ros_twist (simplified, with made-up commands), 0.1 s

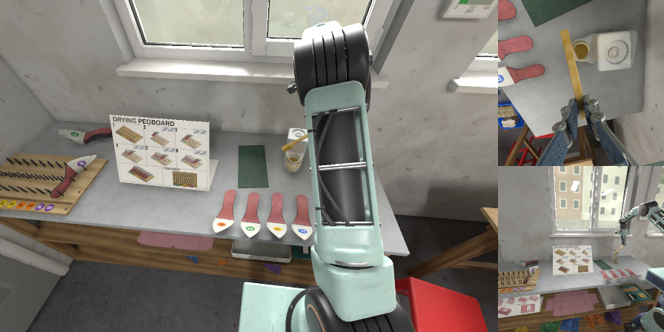R 639 -52 271, 0 -25 -97, 100 1 0, 13. Base. Head 6 49. Camera -2 143 757, 66 7 -75, 10 -99 0

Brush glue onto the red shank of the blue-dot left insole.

twist: {linear: {x: 0.035, y: 0.016, z: 0.005}, angular: {x: -0.67, y: 0.02, z: -0.01}}
gripper: {position: 0.009}
cmd_vel: {linear: {x: 0.000, y: 0.000}, angular: {z: 0.00}}
head: {pan: 0.00, tilt: 0.00}
